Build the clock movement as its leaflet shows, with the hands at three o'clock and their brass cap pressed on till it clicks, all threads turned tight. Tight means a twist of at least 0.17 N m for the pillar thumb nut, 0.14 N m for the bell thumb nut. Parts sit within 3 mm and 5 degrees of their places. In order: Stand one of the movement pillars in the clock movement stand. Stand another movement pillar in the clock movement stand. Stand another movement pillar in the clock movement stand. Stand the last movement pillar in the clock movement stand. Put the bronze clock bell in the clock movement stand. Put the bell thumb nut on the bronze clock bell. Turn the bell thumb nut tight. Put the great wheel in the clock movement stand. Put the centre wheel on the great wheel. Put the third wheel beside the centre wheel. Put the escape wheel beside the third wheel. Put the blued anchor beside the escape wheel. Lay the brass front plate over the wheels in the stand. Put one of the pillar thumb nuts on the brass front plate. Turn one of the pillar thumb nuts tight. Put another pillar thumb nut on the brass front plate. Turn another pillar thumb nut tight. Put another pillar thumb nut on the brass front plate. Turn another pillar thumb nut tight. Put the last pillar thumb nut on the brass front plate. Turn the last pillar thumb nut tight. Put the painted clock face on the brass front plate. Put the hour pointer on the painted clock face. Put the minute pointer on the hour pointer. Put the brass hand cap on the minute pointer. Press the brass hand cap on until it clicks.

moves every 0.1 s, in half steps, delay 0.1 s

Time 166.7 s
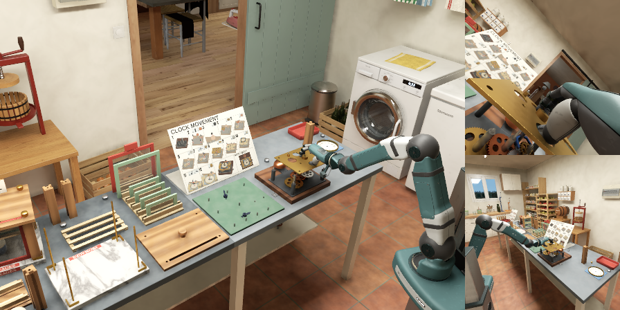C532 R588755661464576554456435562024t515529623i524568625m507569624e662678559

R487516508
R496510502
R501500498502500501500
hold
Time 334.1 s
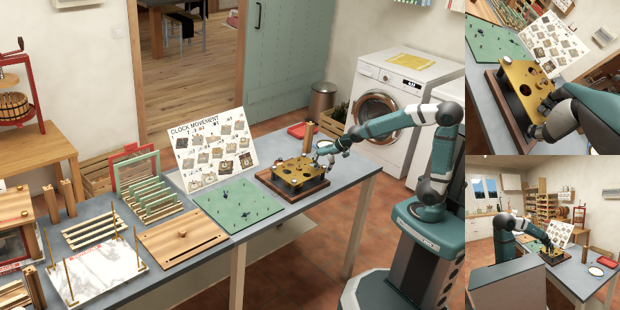C532 R611766659500600500414500552030t519525625i521570625m504570625e702670608

R537500535500514500500
R540502552499518498500t498498500
R543502555499518498500m499489498
R519504548i498493499m499490497
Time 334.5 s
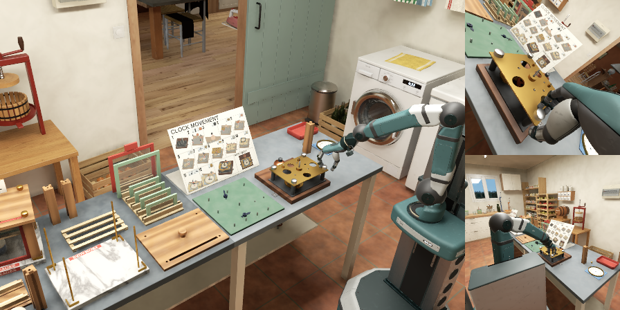C532 R617765664499600500419499558038t515524625i523579626m504574626e705669606

R487504543i498489499m500497499
R463502534m500501500
R456500521500498500500i500499500
R461498495500494500500i501501500
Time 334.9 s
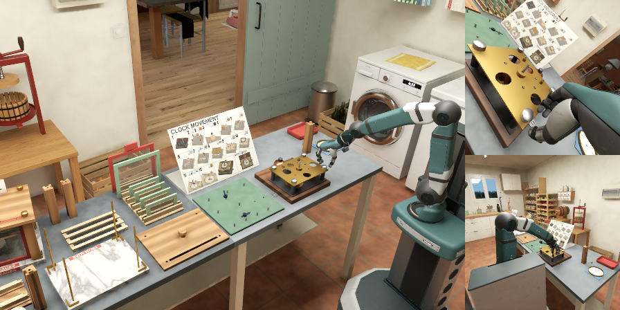C532 R614766672500600500421500561031t515523625i520569625m504569625e701670610

R467500470500490500500
R468500459500488500500i500501500
R469500453500488500500t509502500
R488500451501490502500t515507500
